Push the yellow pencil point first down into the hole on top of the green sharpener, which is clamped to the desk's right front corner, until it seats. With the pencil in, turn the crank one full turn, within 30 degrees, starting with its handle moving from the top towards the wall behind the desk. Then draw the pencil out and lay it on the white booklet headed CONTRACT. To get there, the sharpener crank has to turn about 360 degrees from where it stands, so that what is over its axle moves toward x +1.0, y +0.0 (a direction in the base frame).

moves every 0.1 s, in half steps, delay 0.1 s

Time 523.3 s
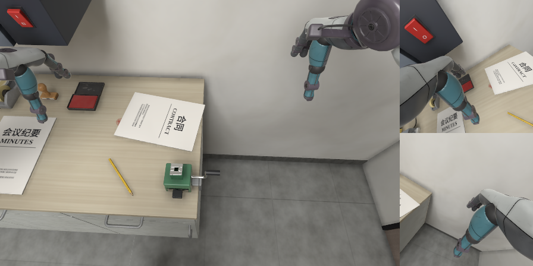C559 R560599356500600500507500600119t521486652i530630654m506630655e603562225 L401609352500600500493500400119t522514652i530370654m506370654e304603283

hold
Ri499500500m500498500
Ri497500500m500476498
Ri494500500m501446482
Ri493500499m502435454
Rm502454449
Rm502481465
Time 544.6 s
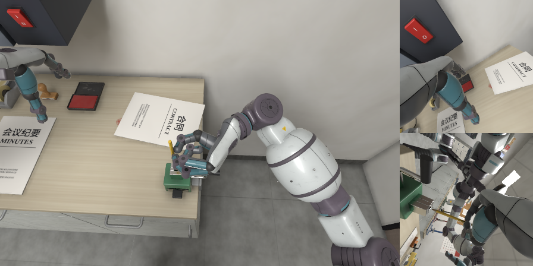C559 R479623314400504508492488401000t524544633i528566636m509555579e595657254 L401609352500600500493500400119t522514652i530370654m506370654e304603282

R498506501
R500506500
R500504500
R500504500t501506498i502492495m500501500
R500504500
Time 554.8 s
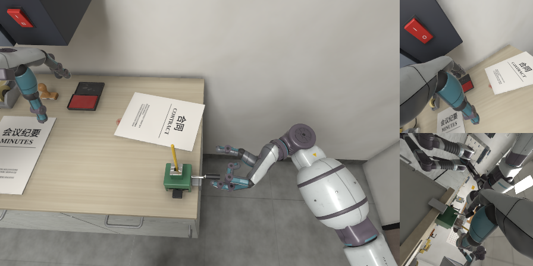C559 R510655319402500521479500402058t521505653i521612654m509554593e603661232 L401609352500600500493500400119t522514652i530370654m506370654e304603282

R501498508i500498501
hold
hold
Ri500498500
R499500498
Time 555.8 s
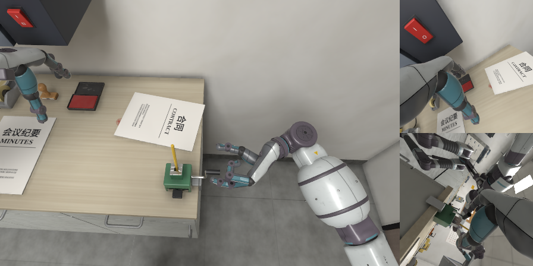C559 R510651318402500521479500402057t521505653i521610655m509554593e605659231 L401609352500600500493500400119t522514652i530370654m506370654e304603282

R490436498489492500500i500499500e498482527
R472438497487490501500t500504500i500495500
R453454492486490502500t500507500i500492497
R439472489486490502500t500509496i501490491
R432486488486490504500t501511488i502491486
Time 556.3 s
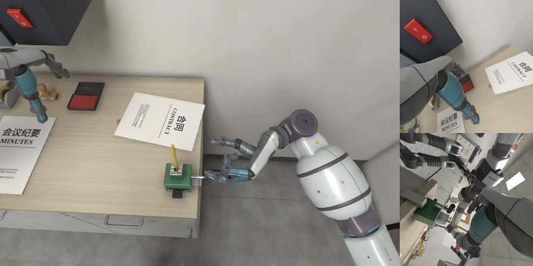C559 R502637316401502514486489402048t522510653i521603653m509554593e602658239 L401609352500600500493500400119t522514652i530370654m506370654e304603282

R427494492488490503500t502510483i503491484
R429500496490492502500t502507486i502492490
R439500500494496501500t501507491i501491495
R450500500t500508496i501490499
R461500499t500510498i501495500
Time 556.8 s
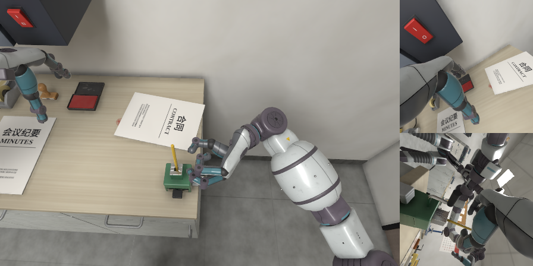C559 R485636315400501507493481402025t524525634i525587635m509554593e595664249 L401609353500600500493500400119t522514652i530370654m506370654e304603282

R470500500i500496500
R477500503t500502500i500498500
R484500503t501500500e495498509
R492500501t500501500i500499500e500496504
Rt500499500
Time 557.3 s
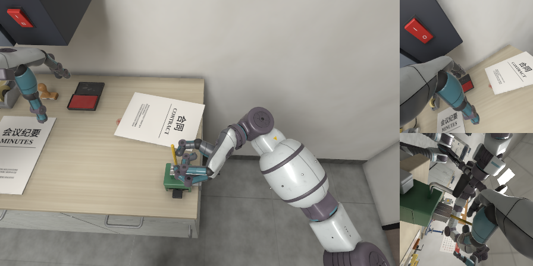C559 R478636315400501507493481402015t524533633i526581635m509554593e593665251 L401609353500600500493500400119t522514652i530370654m506370654e304603282

Rt500502499i500497499m500500499
R500500500t500502500i500498500m499500500
Rt500505500i501496500
Ri501496500
Rt500504500i501495500
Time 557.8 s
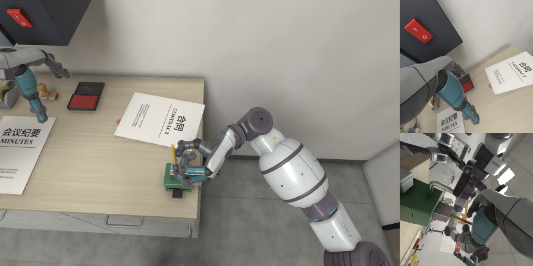C559 R478636315400501507493481402008t524537633i527577635m508554593e593665251 L401609352500600500493500400119t522514652i530370654m506370654e304603282

Ri500496500m501500500
Rt500502500i500496501
Rt500503500i500496500
Rt500504500i501495500
Rt500504500i501495500
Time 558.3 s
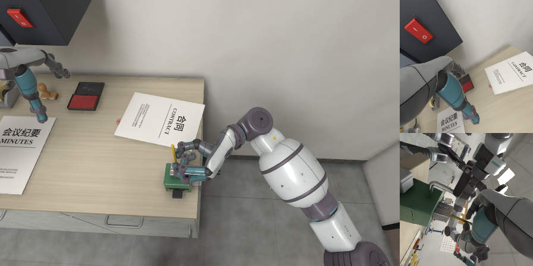C559 R478636315400501507493481402002t524541633i527571635m509554593e593665251 L401609352500600500493500400119t522514652i530370654m506370654e304603282

Rt500504500i501495500
Rt500504500
Rt500501499i500499499
Rt500503497i500497497m500500497
Rt501505496i501495496m500499496
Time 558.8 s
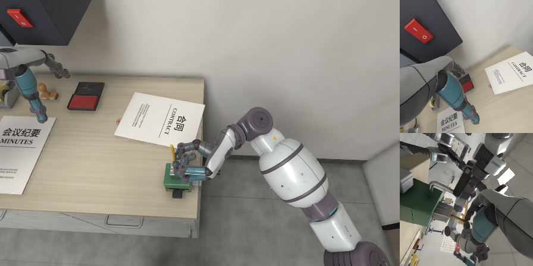C559 R478636315400501507493481402000t524544634i528567636m509554593e593665251 L401609352500600500493500400119t522514652i530370654m506370654e304603282

Rm500500496
Rt501506498i501494498m500500496
Rm500500496
Rm500500496
Rm500500496
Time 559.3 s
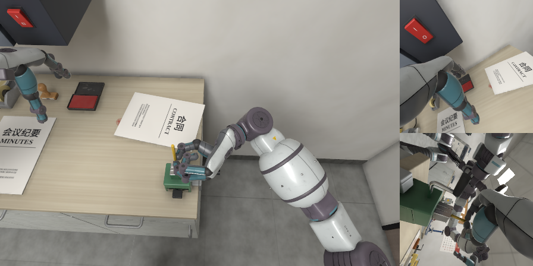C559 R478636315400501507493481402000t524544633i528566635m509554585e593665251 L401609352500600500493500400119t522514652i530370654m506370654e304603282

hold
R501492502m500500496
R501482502
R499468503
R499458503m500502498
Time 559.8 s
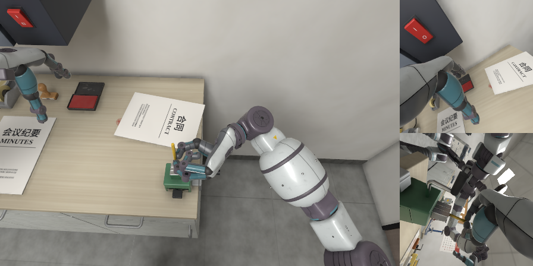C559 R478633315400501507493481402000t524544633i528566636m509554580e593664252 L401609353500600500493500400119t522514652i530370654m506370654e304603282

R500450504
R500448504498500496500
R499456507498502486500
R495468509495504474500
R491476515494504466500
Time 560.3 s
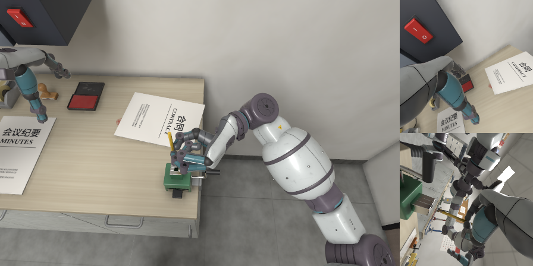C559 R477621317401512508490480403000t524544633i528566636m509556578e593656258 L401609353500600500493500400119t522514652i530370654m506370654e304603282

R487482521495504463500
R484486529495504463500
R481490532493504464500
R479492537492504462500
R476496541494504461500
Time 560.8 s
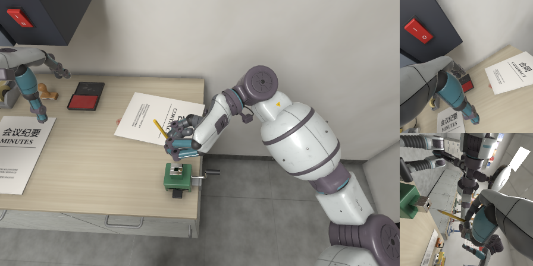C559 R473619325411544509480479404000t524544633i528566636m509556578e589641270 L401609352500600500493500400119t522514652i530370654m506370654e304603282

R473502544495504463500
R472506547495504463500
R473510549495504463500e456442556
R471514549495504463500
R469522550495506463500
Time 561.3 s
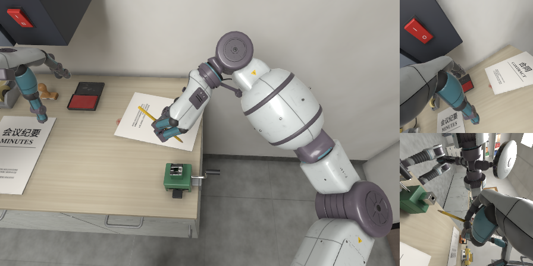C559 R468622336428569508472481406000t524544633i528566636m509556578e578628286 L401609353500600500493500400119t522514652i530370654m506370654e304603282

R467526551497506462500
R469532550497504462500
R468536548495504463500
R468544548495504463500
R470550547497504462500
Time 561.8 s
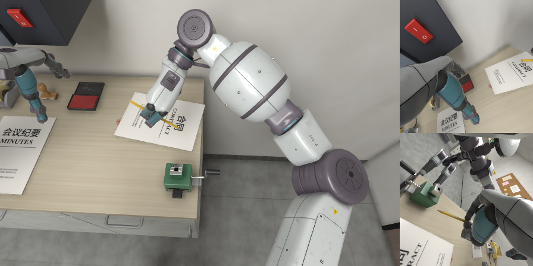C559 R461631349455589505464487408000t524544633i528566636m509556578e561618299 L401609352500600500493500400119t522514652i530370654m506370654e304603282

R471556545497504462500
R472562540495504463500
R474568535495504463500
R477576532497504462500
R479588528498504470500
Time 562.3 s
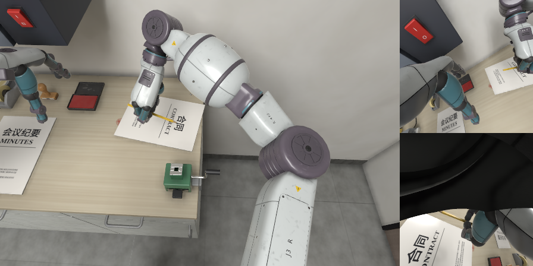C559 R455648360487599501458496409000t524544633i528566636m509556578e541614308 L401609352500600500493500400119t522514652i530370654m506370654e304603282

R484596524498502481500
R492590517500502489500
R495574509
R497552503
R498538501
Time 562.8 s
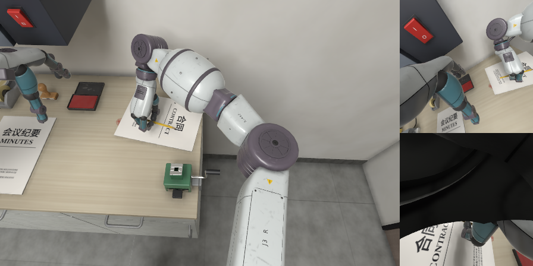C559 R453669365500600500456500410000t524544633i528566636m509556578e534621310 L401609353500600500493500400119t522514652i530370654m506370654e304603282

R500520500
hold
hold
hold
R500502500
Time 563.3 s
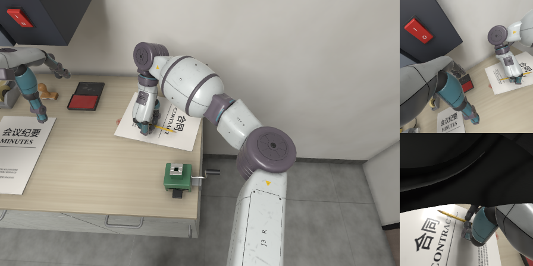C559 R453673365500600500456500410000t524544633i528566636m509556578e534623310 L401609352500600500493500400119t522514652i530370654m506370654e304603282

R500508500
R500512500
R500512500
R500512500
R500512500
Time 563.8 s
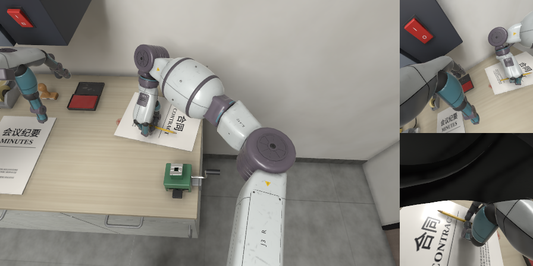C559 R453675365500600500456500410000t524544633i528566636m509556578e534624310 L401609352500600500493500400119t522514652i530370654m506370654e304603282

R500512500
R500510500
R500512500
R500500500
hold
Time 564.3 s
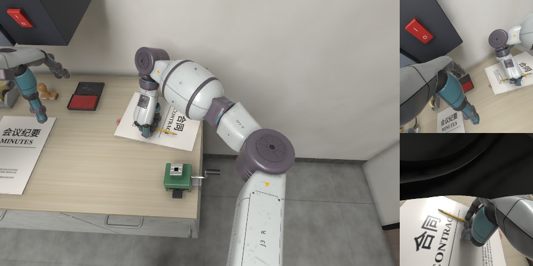C559 R453677364500600500456500410000t524544633i528566635m509556578e534625310 L401608352500600501493501400119t522514652i530370654m506370654e304603282

hold
hold
hold
hold
Rt500503499i500497498
Rt500501500i500499500
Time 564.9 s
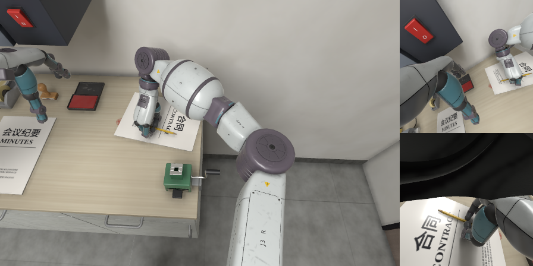C559 R453677365500600500456500410000t524544633i528566635m509556578e534625310 L401609352500600500493500400119t522514652i530370654m506370654e304603282

Rt500499500i500501500
hold
Rt500499500i500502500
Rt500498500
Rt500495500i499505500
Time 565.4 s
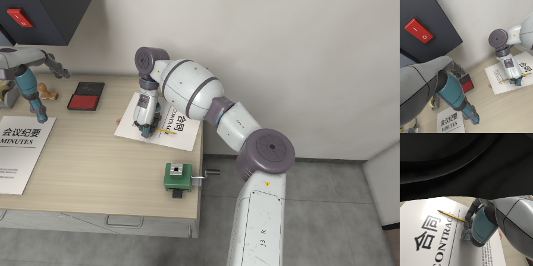C559 R453677365500600500456500410000t524542633i528568635m509556578e534625310 L401609352500600500493500400119t522514652i530370654m506370654e304603282

Rt500493500i498512500m500499506
Rt500496500i498513500m500498509
Rt500499500i499510500m500498509
R500498500t500499500i499507500m500500507
R500492500t500497500i499507500m500500505
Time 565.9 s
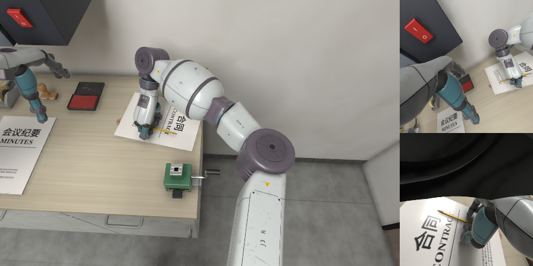C559 R453677365500600500456500410011t524537633i526583635m509554589e534625310 L401609352500600500493500400119t522514652i530370654m506370654e304603282

R500482500t500496500i499504500
R502470499t500496500i500501500m499500502
R506452498t500495500
R513428495t500493500i499503500m500500501
R522410491t500491502i499507501e520446496
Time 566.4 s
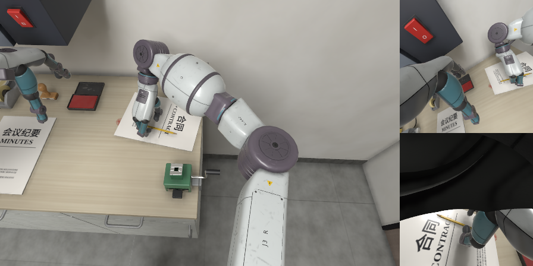C559 R454666364500600500456501410021t524530633i525587635m508554593e536620310 L401609353500600500493500400119t522514652i530370654m506370654e304603282

R533408486t497490508i498510507e534428488
R542420482t496489513i497510512e539438485
R546436480t498490515i498507514
R542454482t500494510i499502509e537474484
R534468488t501497505i500501505e529466486
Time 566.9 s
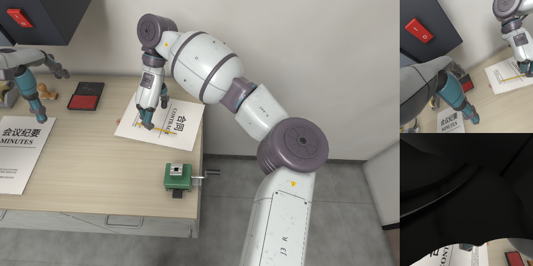C559 R465646359500600501456501410044t521513651i522601652m509554593e546606306 L401609353500600500493500400119t522514652i530370654m506370654e304603282

R525480492t501496502i500502502e522466486
Rt501499501e508480494
hold
Rt500501500
hold
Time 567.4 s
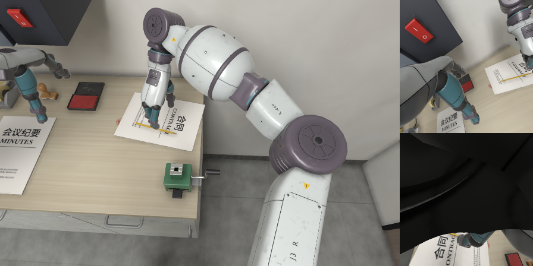C559 R467645359500600500456500410046t522512652i522603653m509554593e548602304 L401609353500600500493500400119t522514652i530370654m506370654e304603282

hold
Rt499500500
hold
R500500500
hold
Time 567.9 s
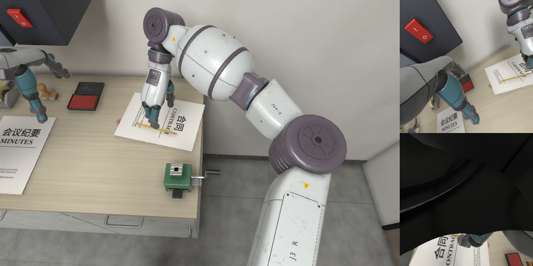C559 R467644358500600500456500410046t521512652i522603653m509554593e548602304 L401609352500600500493500400119t522514652i530370654m506370654e304603282

hold
hold
hold
hold
hold
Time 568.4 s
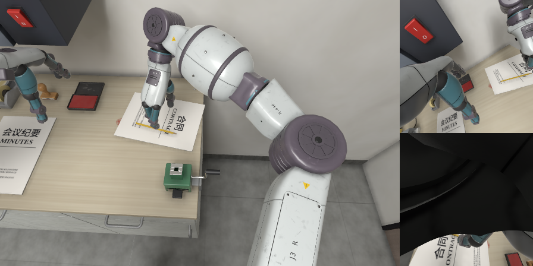C559 R467644358500600500456500410046t521512652i522603653m509554593e548602304 L401609352500600500493500400119t522514652i530370654m506370654e304603282

hold
hold
hold
hold
hold
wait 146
done
